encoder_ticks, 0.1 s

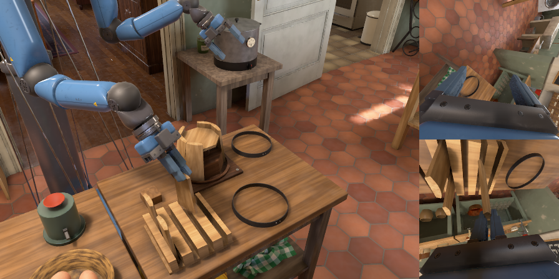R joints 14 6 96 3 -62 7, 607 -339 200, 64 -12 -76, 33 94 13, 12. L joints 10 -2 118 0 -71 -100, 559 303 281, 70 12 -71, 72 -5 70, 94. Torso joints 831. Base. Camera 864 -916 743, -25 78 -58, 95 30 -1
2209,2119,3141,2080,1346,2131,12,2167,2030,3391,2052,1235,907,94,831,0,0,2048

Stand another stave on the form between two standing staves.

2190,2047,3223,2149,1326,2029,0,2167,2031,3389,2052,1235,907,94,831,0,0,2048
